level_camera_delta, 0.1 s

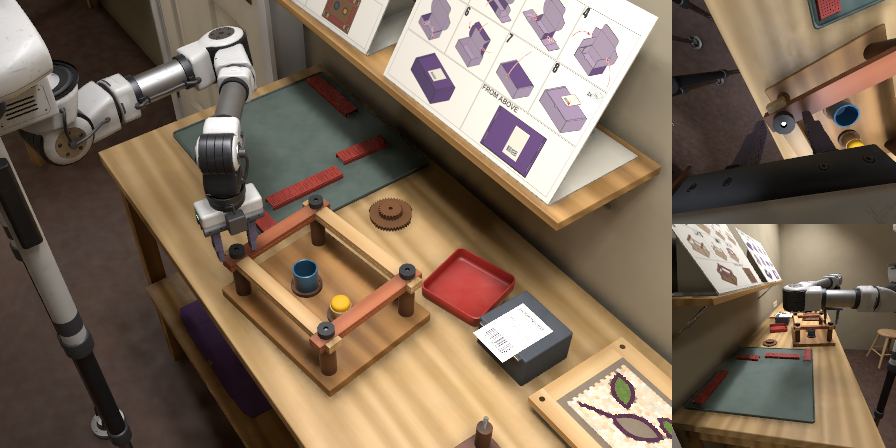R -229 1076 1030, 0 100 0, 90 0 43, 51. Base. Camera 2018, -3 70 71, 100 4 0

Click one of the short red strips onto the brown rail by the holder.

R500483501 B500500500
